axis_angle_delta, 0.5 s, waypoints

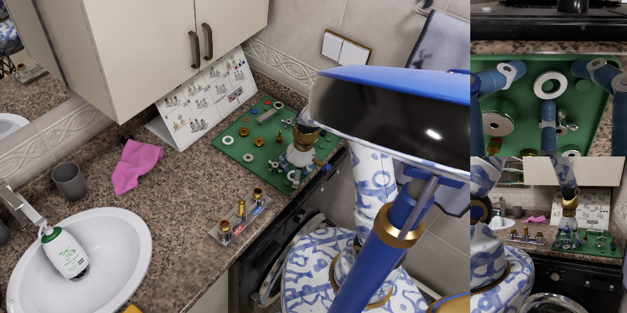R 448 22 22, 1 0 -100, -8 100 0, 55, tips 0 -35 146, 30 18 147, -31 18 147. Base. Camera -261 428 1071, 61 -17 -77, -26 -97 1

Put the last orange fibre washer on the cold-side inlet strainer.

position: -6.1 -1.4 0.0; rotation: -0.11 0.41 -0.91 1.1; gripper: 5.7; thumb: 0.0 -0.1 0.0; index: 0.2 0.0 0.0; middle: 0.0 0.0 0.0
base: 0.0 0.0 0.0
